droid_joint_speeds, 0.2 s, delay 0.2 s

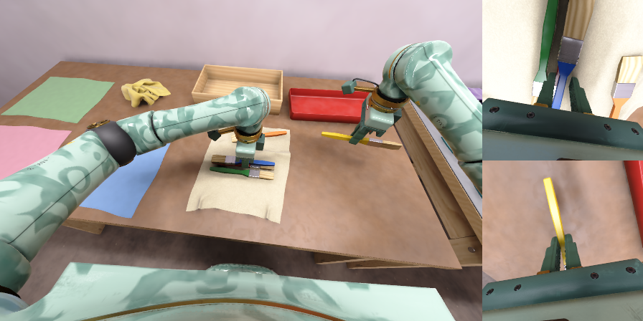R joints 62 46 -42 100 122 -143 -155, 515 -306 92, 1 -1 -100, 94 -34 1, 10. L joints 74 12 -76 93 107 -124 26, 461 7 26, -1 1 -100, 100 -6 -1, 24. Torso joints 260. Base. Camera 169 4 481, 54 3 -84, 6 -100 0

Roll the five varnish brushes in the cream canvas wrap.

[0.00, 0.00, 0.00, 0.00, 0.00, 0.00, 0.00, 0.94, 0.09, 0.01, -0.02, 0.06, 0.11, -0.04, 0.08, 0.78, 0.000, 0.000, 0.000, 0.00]
